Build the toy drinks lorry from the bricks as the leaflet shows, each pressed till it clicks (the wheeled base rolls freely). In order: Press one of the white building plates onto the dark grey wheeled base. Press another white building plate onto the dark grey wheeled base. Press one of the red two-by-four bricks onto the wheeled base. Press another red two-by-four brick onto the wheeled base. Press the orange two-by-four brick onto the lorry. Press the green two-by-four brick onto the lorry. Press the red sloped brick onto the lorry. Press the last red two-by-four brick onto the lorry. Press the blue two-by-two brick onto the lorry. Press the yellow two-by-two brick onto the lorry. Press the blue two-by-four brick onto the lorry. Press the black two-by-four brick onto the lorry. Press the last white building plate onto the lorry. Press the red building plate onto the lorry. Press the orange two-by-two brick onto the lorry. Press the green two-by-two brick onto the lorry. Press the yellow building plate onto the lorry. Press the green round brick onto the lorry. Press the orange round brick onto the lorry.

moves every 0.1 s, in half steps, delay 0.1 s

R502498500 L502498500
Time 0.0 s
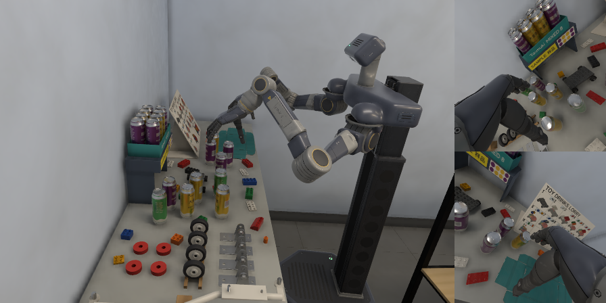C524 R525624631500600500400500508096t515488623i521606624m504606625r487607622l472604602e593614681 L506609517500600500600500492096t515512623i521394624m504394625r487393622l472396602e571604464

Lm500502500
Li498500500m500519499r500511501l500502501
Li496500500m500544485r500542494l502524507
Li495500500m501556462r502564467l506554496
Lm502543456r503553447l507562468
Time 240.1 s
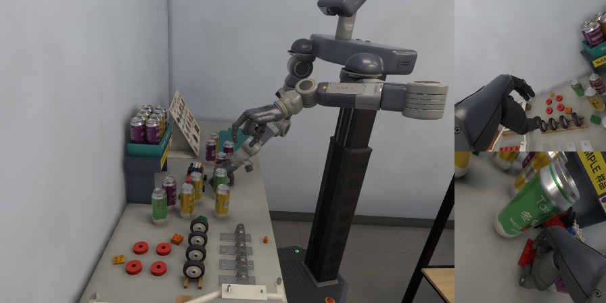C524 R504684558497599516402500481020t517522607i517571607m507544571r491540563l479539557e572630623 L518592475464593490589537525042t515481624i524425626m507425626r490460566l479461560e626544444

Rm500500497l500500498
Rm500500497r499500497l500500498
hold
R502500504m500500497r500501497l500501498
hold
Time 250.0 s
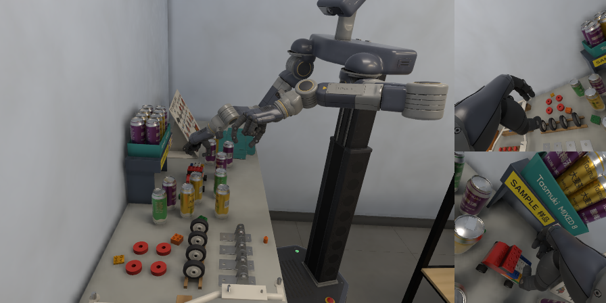C524 R476645557497598517400496501024t517520607i517574608m507543574r490540566l478540558e542618614 L518592475464593490589537525042t515481624i524425626m507425626r490460566l479461560e626544444

Rl500500501
R502500502
hold
Rt500498504i499504506m499500504
Rt502490512i501514514m499505522
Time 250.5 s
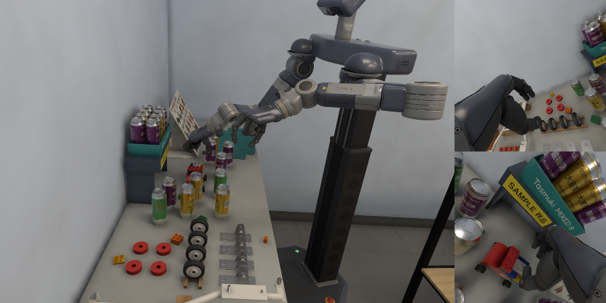C524 R476644557497598518400497501024t517519607i517575609m506543575r490540566l478540559e542618614 L518592475464593490589537525042t515481624i524425626m507425626r490460566l479461560e626545444

Rt500479517i503524516m498527543
Rt500472512i506525510m499552545
Rt500478505i506517503m498553529
Rt499489500m503539509
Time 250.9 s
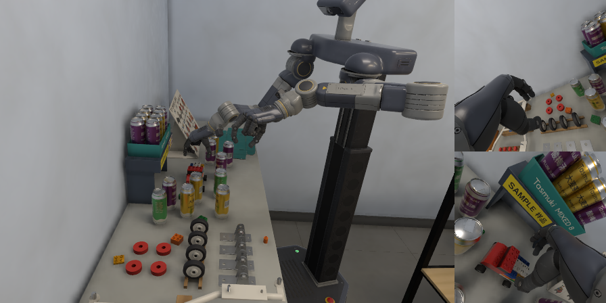C524 R476644557497598518400497501088t517493624i521603625m504587625r490540566l478540559e542618614 L518592475464593490589537525042t515481624i524425626m507425626r490460566l479461560e626545444

Rt498495499i502503499m502519500
Ri501501500
hold
hold
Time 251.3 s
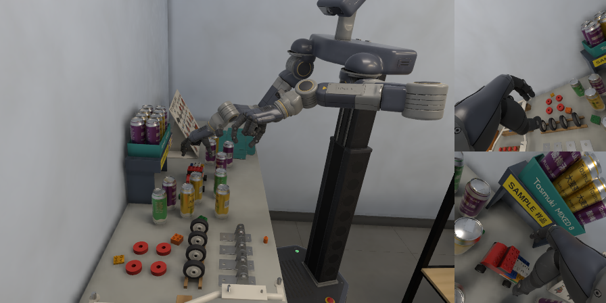C524 R476644557497598518400497501096t515488623i524606624m506606625r490540566l478540559e542618614 L518592475464593490589537525042t515481624i524425626m507425626r490460566l479461560e626545444

hold
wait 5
R500480504498494500500t500512501i500490501m500493500
R503464508498486498500t500517501i500485501m500487500
R508466523496470498500t500516501i500486500m500487500e505504536
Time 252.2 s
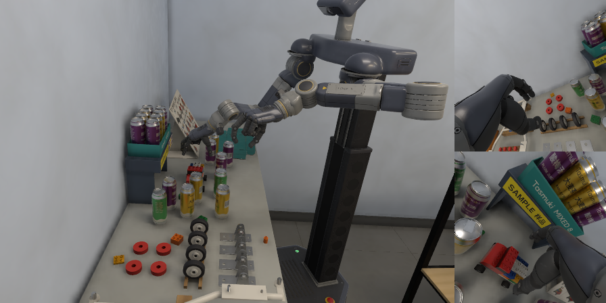C524 R476641557496599517400497496086t515497624i523597626m506600625r490540566l478540559e542617615 L518592475464593490589537525042t515481624i524425626m507425626r490460566l479461560e626545444

R514476541496456498500t500514500i500488500m500487500
R520484558494450497500t500514500i500487500m500488500
R522488566493448495500t500513500i500487500m500488500
R522492562494448497500t500512500i500488500m500488500
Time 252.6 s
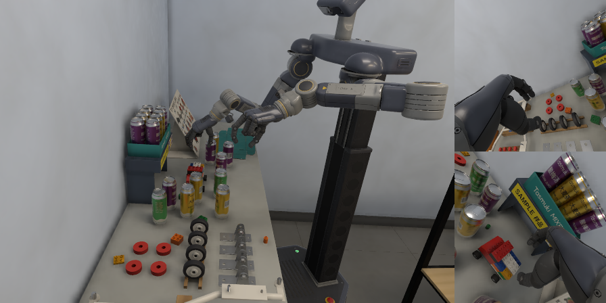C524 R480637568494599511408498461053t515514624i524581625m506584625r490540566l478540559e550622627 L518592475464593490589537525042t515481624i524425626m507425626r490460566l479461560e626545444

R517496555496450496500t500510500i500488500m500488500
R512498537498458496500t500509500i500488500m500488500
R506498520498468498500t500508500i500488500m500488500
R503500508498482498500t500509500i500493500m500488500
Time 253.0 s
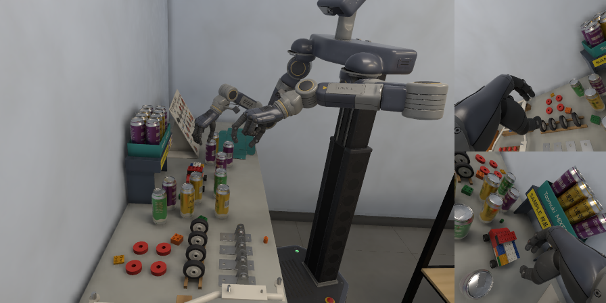C524 R482636576493600505425498434027t515525624i524566625m506570625r490540566l478540559e557624633 L518592475464593490589537525042t515481624i524425626m507425626r490460566l479461560e626545444

Rt500508500i500495500m500495500
Rt500503500i500497500m500495500
R502498502t500503500m500497500
Rt500502499i500498499
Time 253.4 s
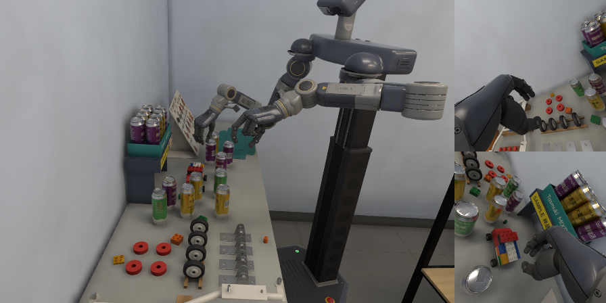C524 R482636576494600505426499432015t515532624i524561625m506562625r490540566l478540559e556624633 L518592475464593490589537525042t515481624i524425626m507425626r490460566l479461560e626545444

Rt500502500i500499500 B500501500
Rt500503499i500498499m500498499 B497508498
Rt499500500i500500501m501500500 B492520495
Rt500503499i500499499m500498499 B486534493
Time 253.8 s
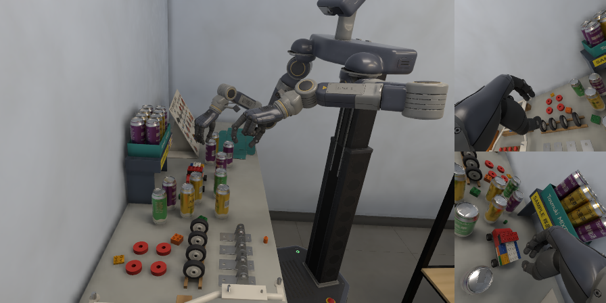C524 R484637575494600504426499433010t515535624i524559625m506560625r490540566l478540559e559624630 L519592474465593490590537524042t515481624i524425626m507425626r490460566l479461560e628545441

Rt500499501i500501501m500501501 B482545491
Rt500499501i500501500 B479551489
B479552489
B481547490
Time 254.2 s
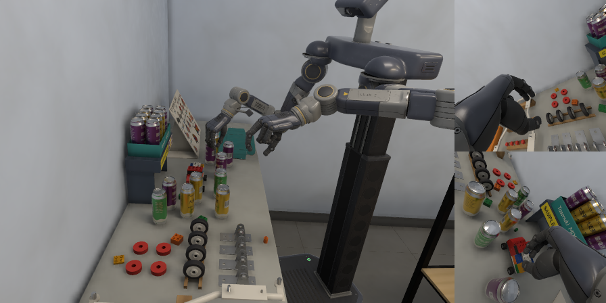C524 R500636559493600505424498435011t515534624i524560625m506560626r490540566l478540559e575624614 L532592457464593491590537522042t515481624i524425626m507425626r490460566l479461560e638544422

B485538491
B490526494
B496512497
B501505499
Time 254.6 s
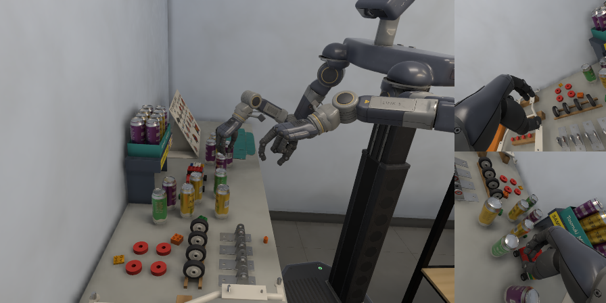C524 R507636551494600506422499437012t515533625i524560625m506560626r490540566l478540559e584624604 L537592448464593492591537520042t515481624i524425626m507425626r490460566l479461560e642545411

B504509498
B507519495
B509528493
B512537491
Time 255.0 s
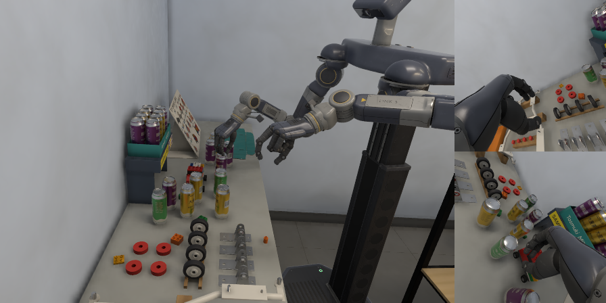C524 R505636547494600505422498438012t515533625i524560625m506560626r490540566l478540559e583624597 L534592444464593492591537518042t515481624i524425626m507425626r490460566l479461560e640545404

B515544489
B517550487
B518554486
B520557486
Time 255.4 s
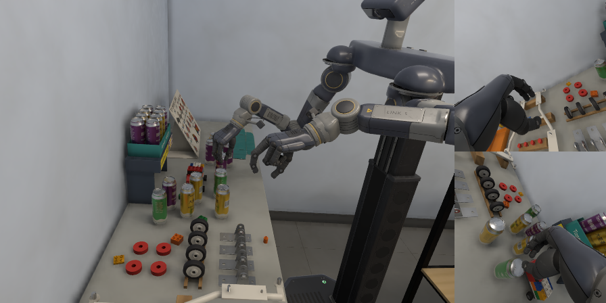C524 R503636528494600506419499441012t515533625i524560625m506560626r490540566l478540559e583624577 L528592424463593494592537515042t515481624i524425626m507425626r490460566l479461560e632545381

B521559485
B521560485
B521561484
B521559485
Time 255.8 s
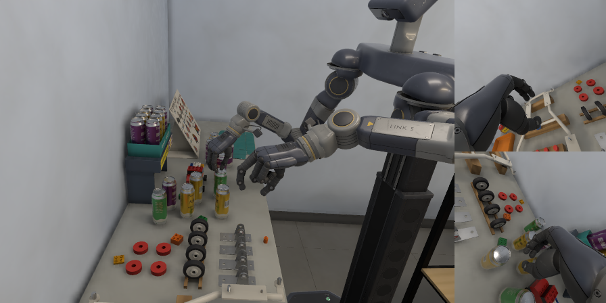C524 R499636507494600506417499445012t515533625i524560625m506560626r490540566l478540559e581624552 L519592402463593495592537511042t515481624i524425626m507425626r490460566l479461560e621545354

B520557486
B519553487
B517548487
B514541489
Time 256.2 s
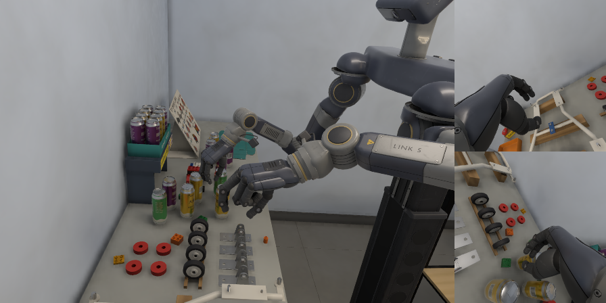C524 R494636488495600506414499448012t515533625i524560625m506560626r490540566l478540559e578624530 L510592381463593497593537507042t515481624i524425626m507425626r490460566l479461560e610545330

B512534491
B509526493
B506518495
B503510498
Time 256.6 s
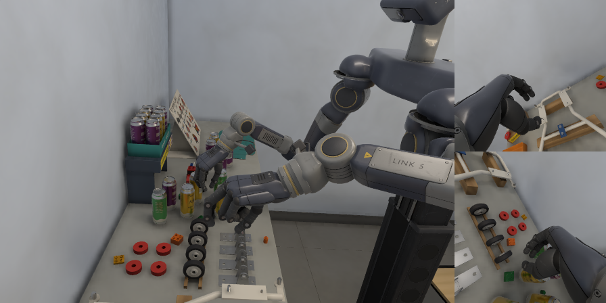C524 R491636478495600506413499450012t515533625i524560625m506560626r490540566l478540559e577624518 L505592372463593498593537505042t515481624i524425626m507425626r490460566l479461560e603544318

B504505499
B510509498
B521518496
B532527493
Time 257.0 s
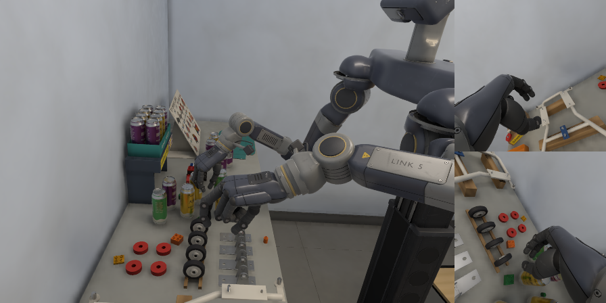C524 R489636477494600506413498451012t515533625i524560625m506560626r490540566l478540559e572624514 L501591370462593497592538504042t515481624i524425626m507425626r490460566l479461560e598545314

B540533492
B544537491
B545538491
B543536491
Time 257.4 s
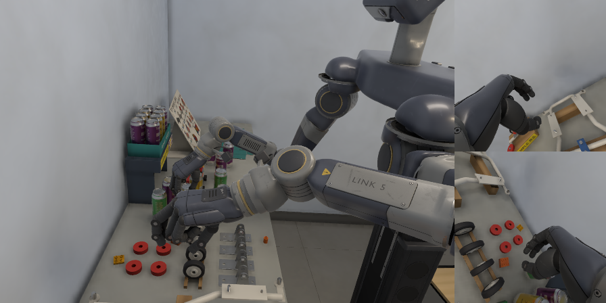C524 R469637461495600507412499453012t515533625i524560625m506560626r490540566l478540559e556624499 L479593354463593499593537502042t515481624i524425626m507425626r490460566l479461560e576545298

B537531492
B529524494
B519515496
B508506498
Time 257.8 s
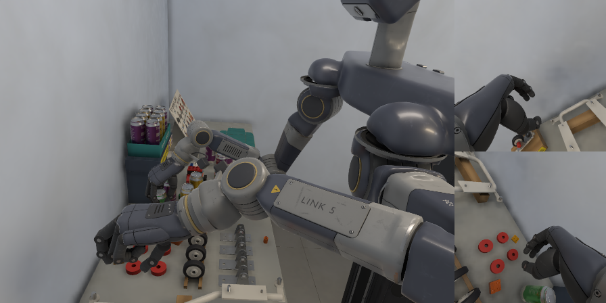C524 R457636453495600507411499455012t515533625i524561625m506560626r490540566l478540559e545624488 L464593346463593500593537500042t515481624i524425626m507425626r490460566l479461560e561544287

hold
hold
hold
hold
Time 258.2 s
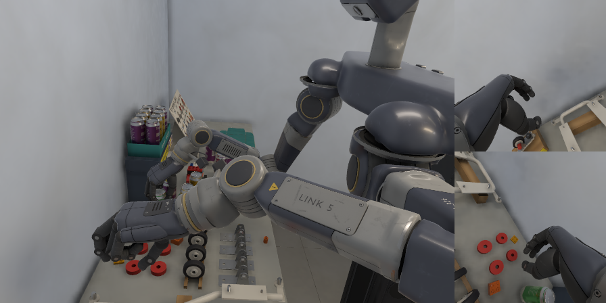C524 R459636454495600506411498455012t515533625i524561625m506560626r490540566l478540559e545624488 L466592347462593500593538499042t515481624i524425626m507425626r490460566l479461560e561544287

hold
hold
hold
hold
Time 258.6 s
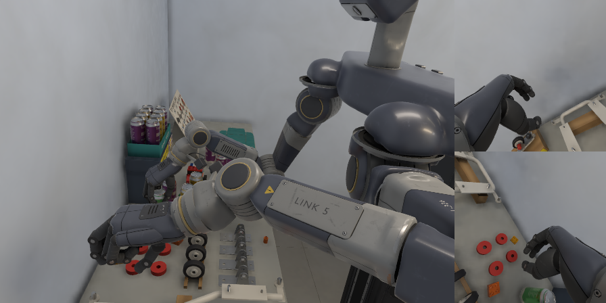C524 R457636453495600507411499455012t515533625i524561625m506560626r490540566l478540559e544624488 L464592346463593500593537500042t515481624i524425626m507425626r490460566l479461560e561545287

hold
R505502506498488500500
R507510507498472498500
R516526519498460496500
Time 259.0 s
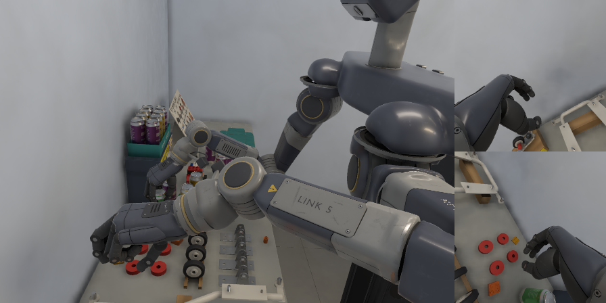C524 R458637454495600505416499446012t515533625i524561625m506560626r490540566l478540559e545624489 L465592346463593500593537500042t515481624i524425626m507425626r490460566l479461560e561545287

R529544527496454496500
R537558535496450496500
R538568537498450496500
R533574531497450494500
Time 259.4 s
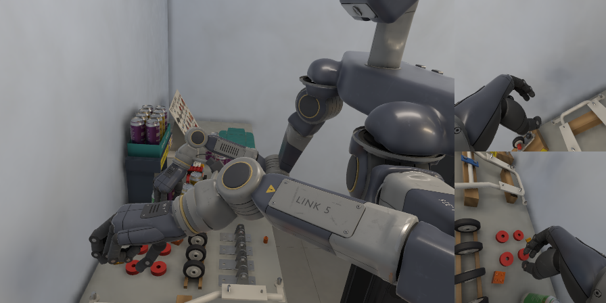C524 R465649460497600501440499420012t515533625i524561625m506560626r490540566l478540559e551625490 L465592346463593500593537500042t515481624i524425626m507425626r490460566l479461560e561545287

R524576524497452494500
R514564517500464496500
R507548507500478498500
R504526502
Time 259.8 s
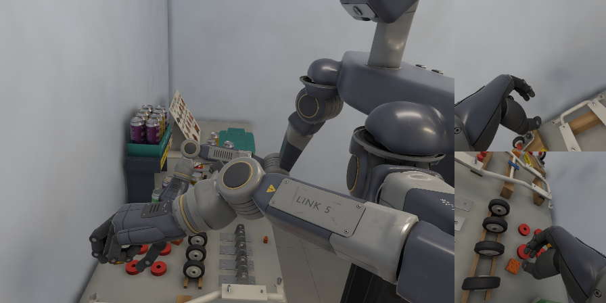C524 R468664464500600500464500407012t515533625i524561625m506560626r490540566l478540559e550624492 L465592346463593500593537500042t515481624i524425626m507425626r490460566l479461560e561545287

hold
hold
hold
R501500512
